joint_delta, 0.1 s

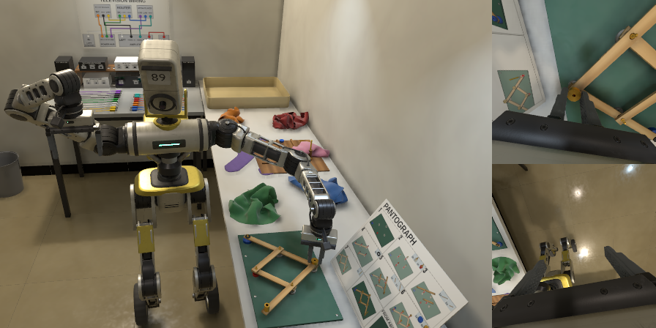R joints 156 50 -115 95 -47 115 -135, 331 -268 421, 0 0 -100, 0 -100 0, 110. L joints 70 56 -66 65 -103 92 163, 514 443 56, 0 0 -100, -40 -92 0, 24. Torso joints 339. Base. Camera 1415 -52 999, -83 22 -51, 23 97 5

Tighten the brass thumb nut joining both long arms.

L500500500500500500499477 B500500500
